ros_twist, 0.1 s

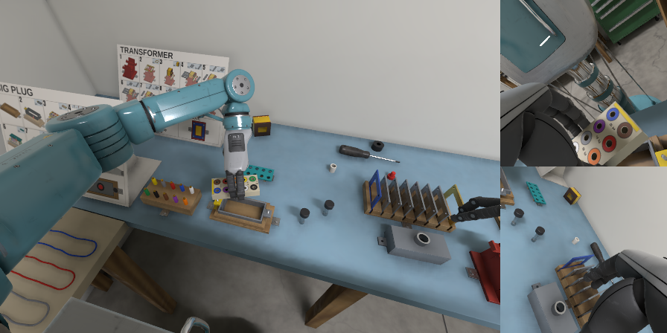R 384 -335 194, 0 -1 -100, 87 50 0, 96, tips 15 -12 123, 21 106 124, 4 106 125. L 438 143 135, -5 -2 -100, 93 36 -5, 47, tips 16 -14 124, 21 -75 125, 5 -76 125. Base. Head 15 48. Camera 120 20 578, 65 17 -74, 26 -97 0

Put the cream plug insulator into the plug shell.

right_twist: {linear: {x: 0.000, y: 0.000, z: 0.000}, angular: {x: 0.00, y: 0.00, z: 0.00}}
right_gripper: {position: 0.096}
right_thumb: {thumb_x: 0.000, thumb_y: 0.000, thumb_z: 0.000}
right_index: {index_x: 0.000, index_y: 0.000, index_z: 0.000}
right_middle: {middle_x: 0.000, middle_y: 0.000, middle_z: 0.000}
left_twist: {linear: {x: 0.002, y: -0.040, z: -0.107}, angular: {x: -0.04, y: 0.02, z: -0.54}}
left_gripper: {position: 0.032}
left_thumb: {thumb_x: 0.000, thumb_y: 0.000, thumb_z: 0.000}
left_index: {index_x: 0.000, index_y: 0.000, index_z: 0.000}
left_middle: {middle_x: 0.000, middle_y: 0.000, middle_z: 0.000}
cmd_vel: {linear: {x: 0.000, y: 0.000}, angular: {z: 0.00}}
head: {pan: 0.00, tilt: 0.00}
